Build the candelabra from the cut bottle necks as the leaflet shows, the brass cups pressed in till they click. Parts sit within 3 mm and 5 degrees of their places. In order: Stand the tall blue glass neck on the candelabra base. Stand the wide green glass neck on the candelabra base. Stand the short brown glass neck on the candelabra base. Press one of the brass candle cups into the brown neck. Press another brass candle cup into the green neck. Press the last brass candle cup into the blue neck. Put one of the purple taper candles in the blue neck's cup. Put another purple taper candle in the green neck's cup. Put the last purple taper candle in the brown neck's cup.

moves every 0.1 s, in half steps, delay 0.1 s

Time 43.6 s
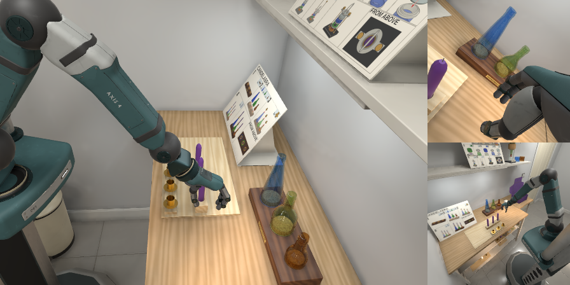C536 R501662402501600500600499509046t515516624i522577625m504578625e418539391

R407526566501482502500
R420532575501478502500
R433538581501476502500
R453542571501480502500
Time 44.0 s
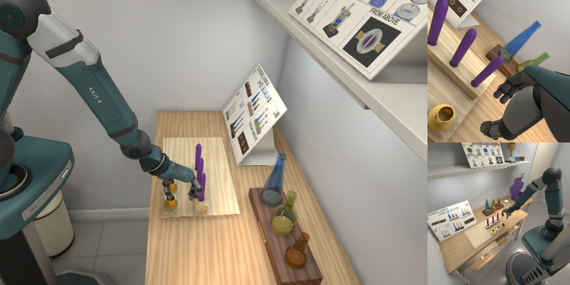C536 R482668415501600500597500523046t515516624i521577625m504578625e415538397

R474542548501486502500
R486534526
hold
R499504506
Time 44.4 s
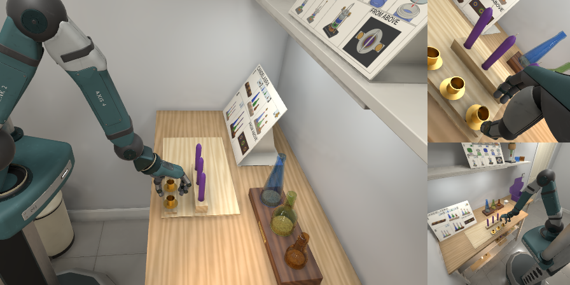C536 R477675423500600500595500530046t515516624i521577625m504578625e420541401

hold
hold
hold
R497518499t500501500
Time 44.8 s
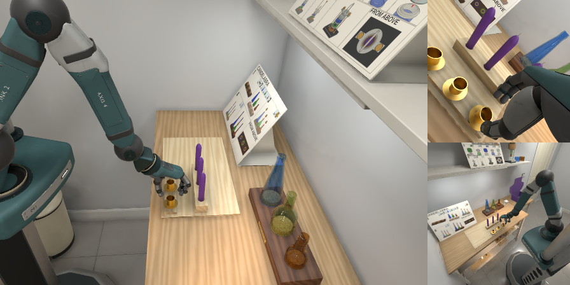C536 R477676424500600500595500530046t515516624i521577625m504578625e420541401

R497538499t500505500i500497500m501498500
R500542500i500495500m500495500
R500534500t500505500i500497500m500498500
R499518498t501511498i499493499m500496499
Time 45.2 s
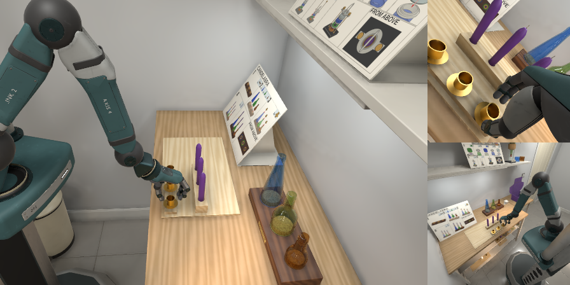C536 R477682424500600500595500530041t515520624i521575625m504576625e425545403

Rt500502500i500498500m500499500
R500500500t500507499i500494499m500496499
Rt499500501i500497500m500496500
Rt500502500i500496500m500496500
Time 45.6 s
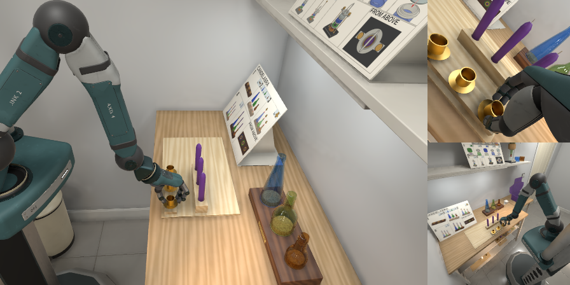C536 R477684423500600500595500530028t515527624i521569625m504572625e428546404

Rt500501501m500496501
Rt500503500i500497500m500496500
Ri500496500m500495500
Rt500501500m500495500
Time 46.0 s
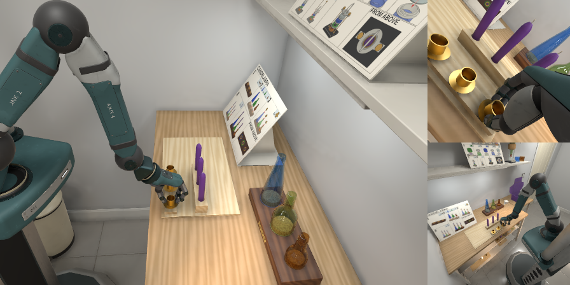C536 R477684423500600500595500530023t515528624i521565625m504567625e428546404

Rt500499500i500501500m500495500
Rm500495500
Rt500507498i500496499m500499499
Rt501514496i500492498m500498498
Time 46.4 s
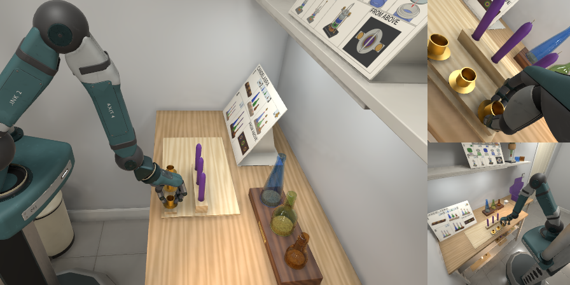C536 R477684424500600500595500530022t515527624i521565625m504562626e428546404

Rt501510498i500494499m500500499
Rt500509498i499495499m500497499
Rt500510497i499493498
Rt501511497i499492498m501495498
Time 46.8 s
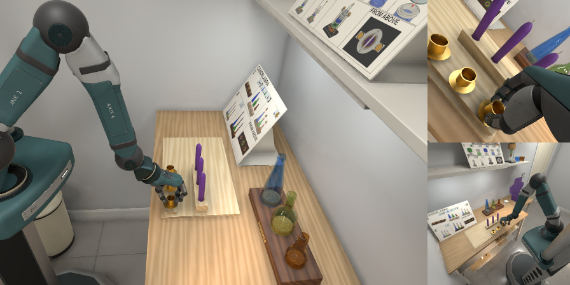C536 R477684424500600500595500530019t515530624i521564625m504564625e428546404

Rt501512497i500491498
R500496500
R500478500t501513497i499491497m500495498
R502458499
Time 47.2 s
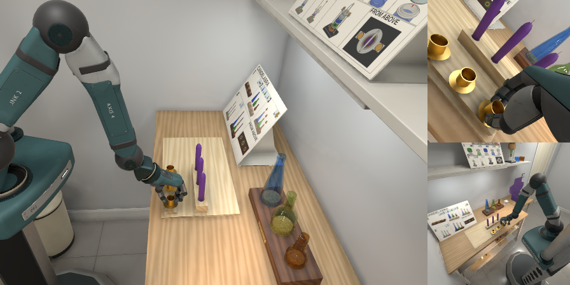C536 R477683424500600500595500530019t515530624i522563625m504563625e426545403

R505442492t501514496i499491497
R511438484500504500500t501515495
R533442462500512500500i500490497
R555448441500518500500t501515495m501495498
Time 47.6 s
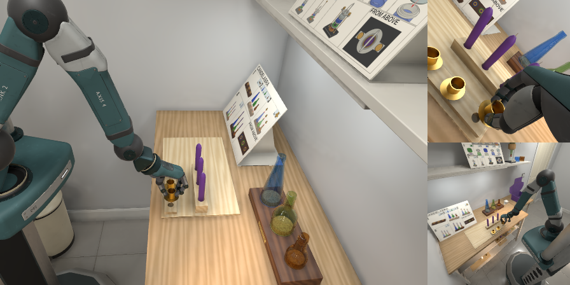C536 R478672421500600500596500528018t515530624i521563625m504563625e416538398

R574456429500522500500t501516495
R581462427500522500500i499489496m500494498
R590466433500518500500
R597466440500516500500
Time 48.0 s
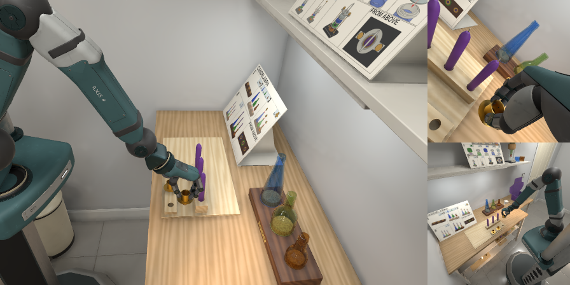C536 R494663408500600500599500513018t515530624i522563625m504563625e417538392

R601466447500512500500t501517495
R605466452499510498500
R604468455499508498500
R605470457499508498500
